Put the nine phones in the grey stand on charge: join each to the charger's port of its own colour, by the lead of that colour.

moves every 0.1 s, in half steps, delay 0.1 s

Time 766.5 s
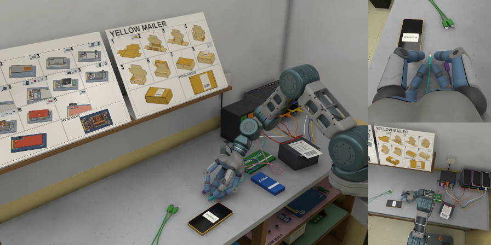C528 R525706507448567447483553583029t500472657i528500657m500520658r480500657e591608522

R507490507
R508494506
R507498505
hold
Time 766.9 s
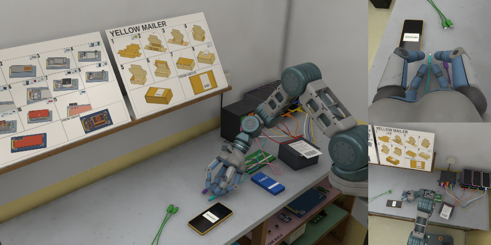C528 R527705508448567447483553583029t500472657i528500657m500520658r480500657e592606522

hold
R500500500
hold
Rm500491500r509500500
hold
Rm500491500r509500500
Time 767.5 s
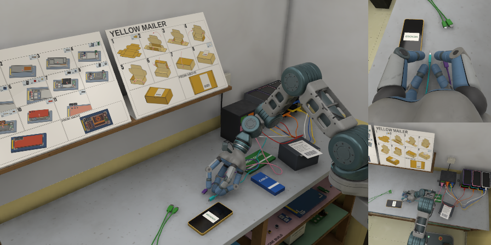C528 R527705508448567447483553583026t500472657i528500657m500517658r483500657e593607522

Rm500495499r505500500
Rr503500500
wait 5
R510502502
R518504505
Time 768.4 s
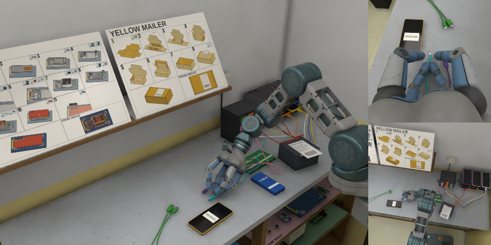C528 R527705508448567447483553583021t500472657i528500657m500512658r489500658e593607522

R515508505
R505510503
R500510500
R500508500
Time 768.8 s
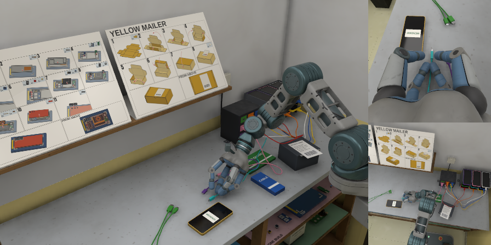C528 R530706509448567447483553583021t500472657i528500657m500512658r489500658e594607523

R500508500
R500506500
R500504500
Rm500498500
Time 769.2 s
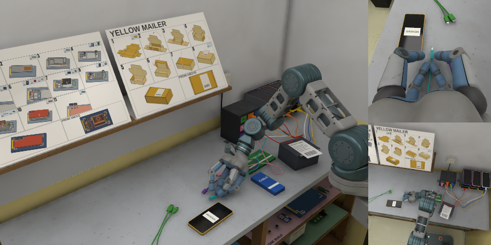C528 R530708509448567447483553583020t500472657i528500657m500511658r489500658e593608524

hold
hold
hold
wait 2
R500502500499502499500
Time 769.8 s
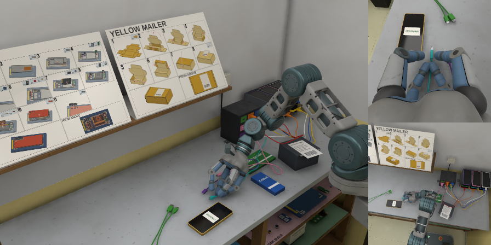C528 R530708509448567447483553583020t500472657i528500657m500510658r488500658e593608524

R499502501497502497500
R497502503497500497500
R497502503497498497500
R497500503496500496500
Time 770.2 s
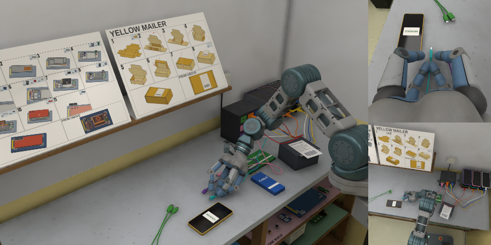C528 R529708510449567446484554582020t500472657i528500657m500510658r488500658e593609524

R497500503
R497500500499500499500
hold
hold
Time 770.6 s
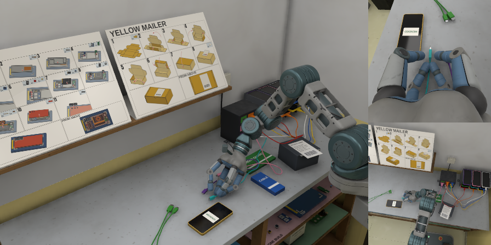C528 R529708510450567445485556581020t500472657i528500657m500511658r488500658e592610525

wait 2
R500498500
R500496500
R500496500
hold
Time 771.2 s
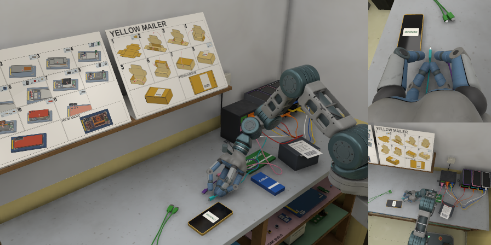C528 R529708510450567445485556581020t500472657i528500657m500511658r488500658e592609525

hold
Rm500503499r498500499
hold
hold
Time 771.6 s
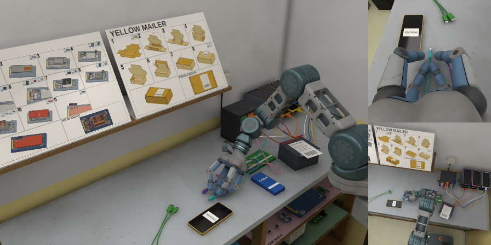C528 R529708510450567445485556581021t500472657i528500657m500511658r488500658e593609525

hold
hold
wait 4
R497498500502500493500
R495498497505502485500
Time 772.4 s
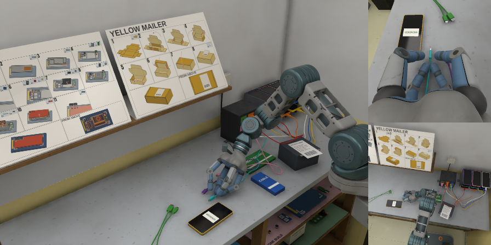C528 R529708510450567445485556581023t500472657i528500657m500514657r486500657e593609525

R490498495505502482500
R492500497503500479500
R493500501497500479500
R493500501493498480500
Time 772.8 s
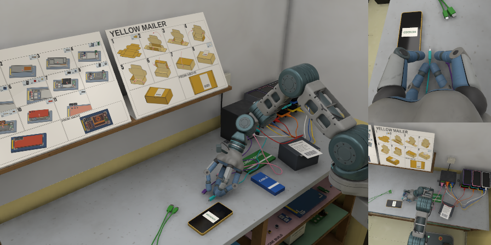C528 R528708509459574447493555583023t500472657i528500657m500514657r486500657e590607521

R494502500490498480500
R494502500488498481500
R493500501491500484500
R494500500494500490500
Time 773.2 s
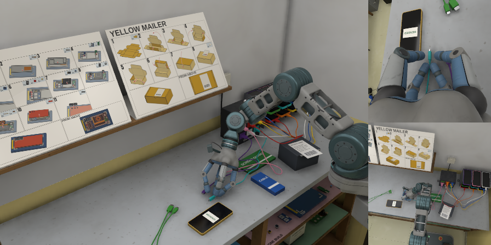C528 R526708509471576441500561579023t500472657i528500657m500514657r486500657e586612523

R493500495
R491500492499500499500
R491500490
R492500491
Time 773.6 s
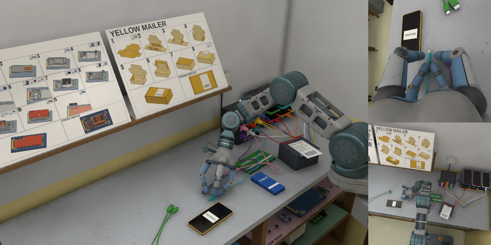C528 R525708509475575439504564577023t500472657i528500657m500514657r486500657e584615524

hold
hold
R500500500
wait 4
R500502500
hold
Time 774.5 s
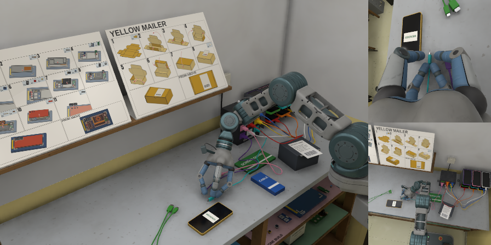C528 R524708508475575439504564577023t500472657i528500657m500514657r486500657e583615523

R501502499
R501502499m500501501
Rm500502502r500500501
R500502500m500503503r499500501
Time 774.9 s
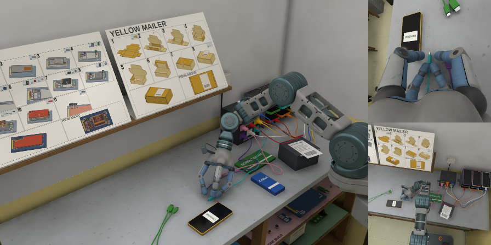C528 R524708508475575439504563577022t500472657i528500657m500513657r486500657e583615523

Rm500504503
Rm500506503
Rm500508502
Rm500509502
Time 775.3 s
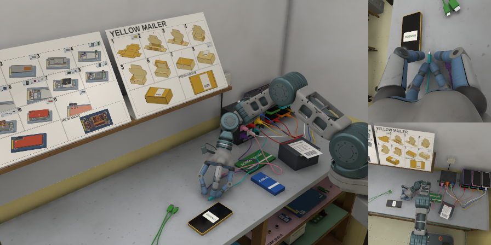C528 R524708508475575439504563577021t500472657i528500657m500512658r486500658e583615523

Rm500494496r510500495
Rm500484490r518500489
Rm500481488r517500490
Rm500483490r513500493
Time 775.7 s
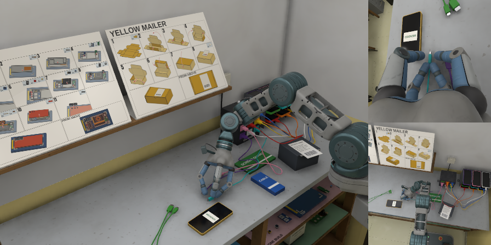C528 R524708508475575439504564577020t500472657i528500657m500511656r489500656e583615523

Rm500484491r512500494
Rm500485491r511500494
Rm500486492r511500494
Rm500489493
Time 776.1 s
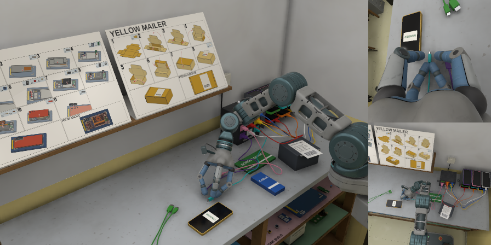C528 R524708508475575439504564577018t500472657i528500657m500509655r490500656e583615523

Rm500489494r510500495
hold
hold
R500496500
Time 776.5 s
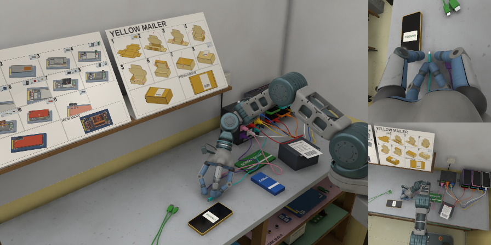C528 R524708508475575439504564577018t500472657i528500657m500509655r490500656e583615523

R500492500
R500488500
R500488500
R500490500
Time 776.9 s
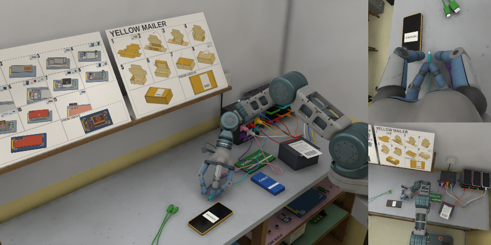C528 R524707508475575439504563577018t500472657i528500657m500509655r490500657e584614523

R501494499
R501496499
hold
hold
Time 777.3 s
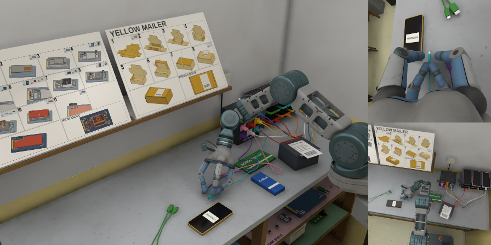C528 R524705508475575439504563577018t500472657i528500657m500509655r490500657e584613522

hold
R504480502503504503500
R510458505507510507500
R518438505508514512500
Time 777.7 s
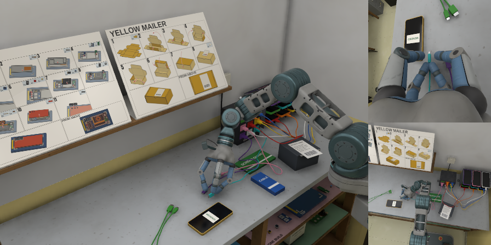C528 R525703508472576441504563578018t500472657i528500657m500509655r490500657e585611522

R524430509509518513500
R527428516509524513500
R533430519509528513500
R534432523508530512500
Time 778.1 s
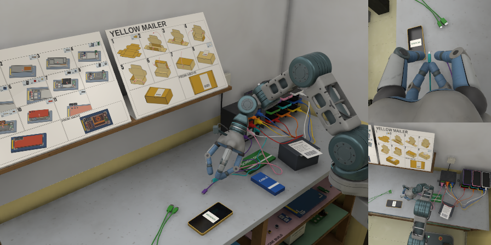C528 R529688511456576452511558581018t500472657i528500657m500509655r490500657e595595514

R534432523509530510500
R534432523509528510500
R534434523511528512500
R534436526512530511500
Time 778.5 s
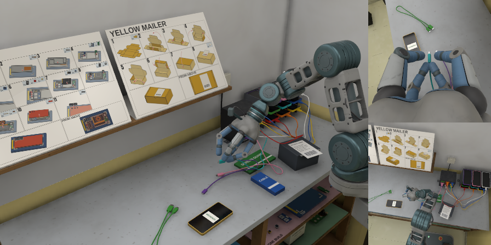C528 R536673517441574469524554581018t500472657i528500657m500509655r490500657e609583501

R535438528512530508500
R541440531512528508500
R543444537515530508500
R548448543517530507500
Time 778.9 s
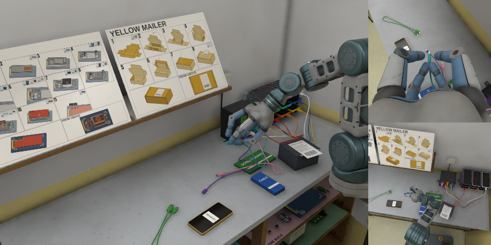C528 R544660524431571490538548579018t500472657i528500657m500509655r490500657e619576485

R551450543517530504500
R552452547517530504500
R552454550517530504500
R554456551517530501500
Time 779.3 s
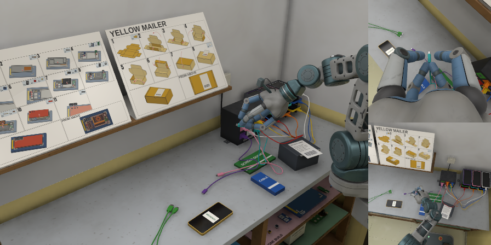C528 R557648535429568518556539573018t500472657i528500657m500509655r490500657e624575466

R558462553518528500500
R560470559521526497500
R564480566522526494500e487500477
R567492569522524491500
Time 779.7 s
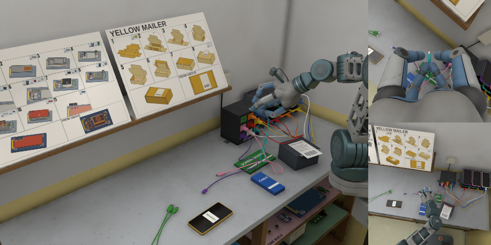C528 R568642547434565539569530566018t500472657i528500657m500509655r490500657e623577459

R568500568522522489500
R569504575521522487500
R568506574521520487500
R566506572521520487500
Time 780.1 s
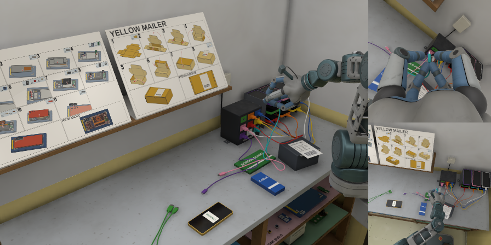C528 R583641563447562558580514558018t500472657i528500657m500509655r490500657e621576459

R568506571519520486500
R566506572519520486500
R564508572519520486500
R561516575518520484500
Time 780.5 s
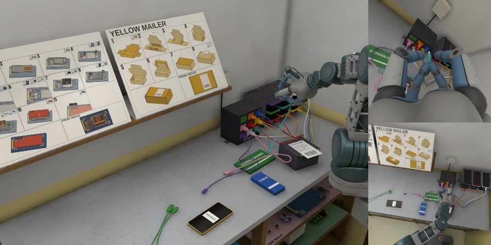C528 R598643578463557573589498546018t500472657i528500657m500509655r490500657e622576466

R555524574518518484500
R549530571518516484500
R545536572518516484500
R541542571517514483500
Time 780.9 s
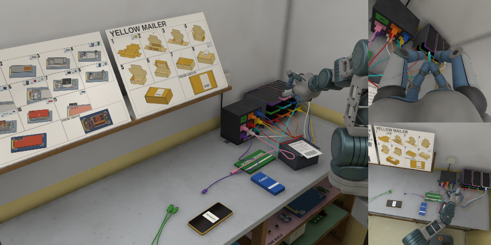C528 R610648594479551584592482534018t500472657i528500657m500509655r490500657e624575478

R538544570517514483500
R537546569517514483500
R535546570517514483500
R535546570517514483500
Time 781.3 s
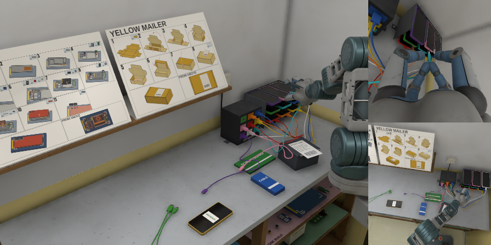C528 R620657610494542591592467521018t500472657i528500657m500509655r490500657e624578497

R534548569514512482500
R529552563514512482500
R523554557511510482500
R514558546510508484500
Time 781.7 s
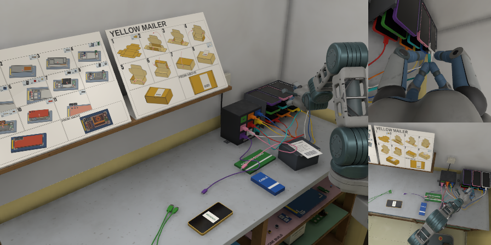C528 R627667624508533594588454509018t500472657i528500657m500509655r490500657e622588516

R512560540508508485500
R506562534508508485500
R502560533507506486500
R497552527503504492500
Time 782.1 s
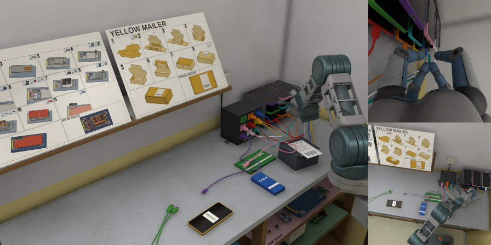C528 R630680632516526595582443501018t500472657i528500657m500509655r490500657e618602530

R492542521502502496500
R492528512
R493518507
R497508503
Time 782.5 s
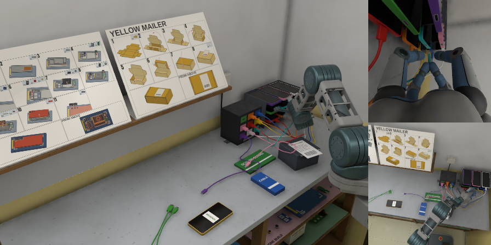C528 R629687636518524595581441500018t500472657i528500657m500509655r490500657e615612535

hold
hold
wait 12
Rt500506500i494500500
hold
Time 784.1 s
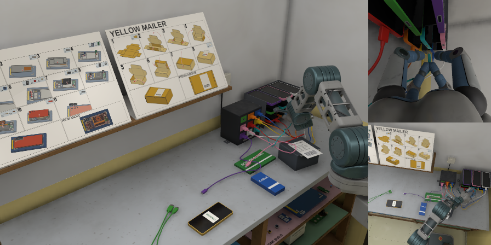C528 R629688637518524595581441500018t500472657i528500657m500509655r490500657e614613536

hold
hold
hold
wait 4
R498502504503502495500
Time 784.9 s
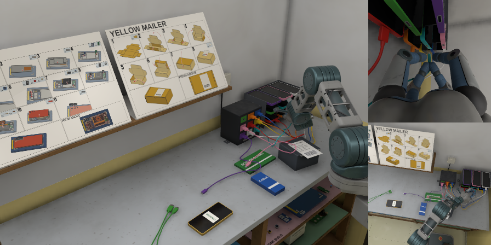C528 R629688637518524595581441500012t500478657i522500657m500509655r490500657e614613536

R497506505506504489500
R494508505507502486500
R496506504507500486500
R496504504507500486500
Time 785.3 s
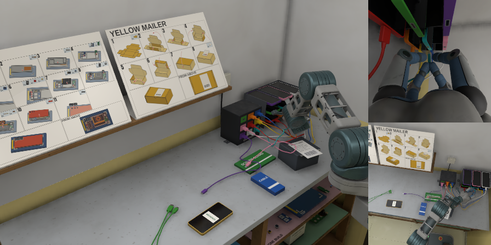C528 R628689638521519596576435496012t500478657i522500657m500509655r490500657e612618537

R496506504505500488500
R496504504503498492500
R498502504
hold
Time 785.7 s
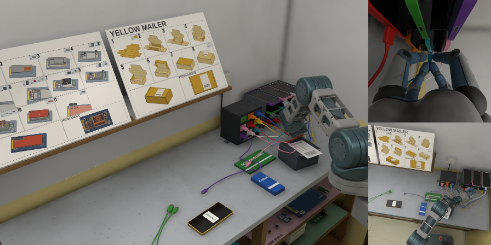C528 R627690639522515596571430495012t500478657i522500657m500509655r490500657e610623537

hold
hold
R500500500
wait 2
R497500503
R494500505
R495500507
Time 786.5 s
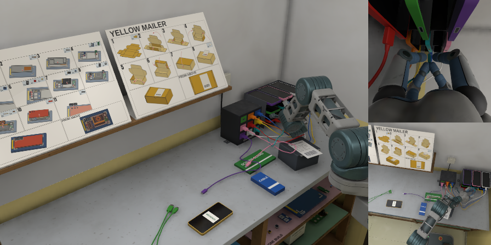C528 R627690639522515597571430495012t500478657i522500657m500509655r490500657e609623538

R497500505
R498498504
R496498504
R496500504
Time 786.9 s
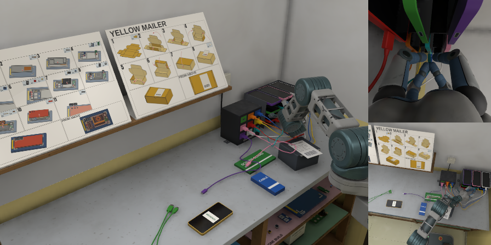C528 R626690640522515596571430495012t500478657i522500657m500509655r490500657e609624538

hold
hold
R497500503
hold
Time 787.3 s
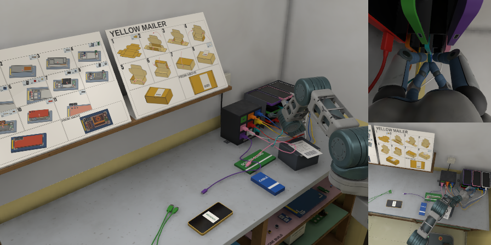C528 R626690641522515596571430495012t500478657i522500657m500509655r490500657e609624538

hold
hold
hold
R496502504
R496502504501500501500
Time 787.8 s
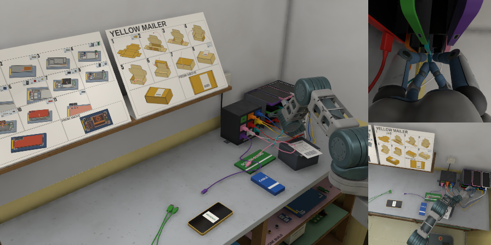C528 R626690641522515596571430495012t500478657i522500657m500509655r489500657e609624538

hold
hold
R493500504503498500500
hold
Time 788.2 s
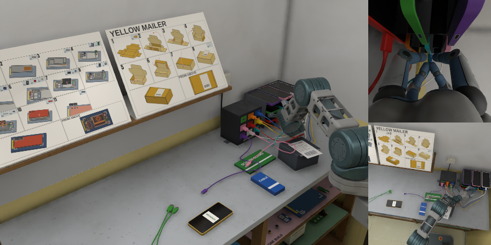C528 R626690641522514596571430494012t500478657i522500657m500509655r489500657e609625538

hold
R496500504
hold
hold
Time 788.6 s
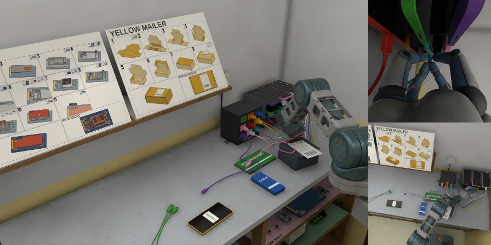C528 R626690641522513597571430493012t500478657i522500657m500509655r489500657e608625538

hold
R494502505
hold
R491502505
R491502505
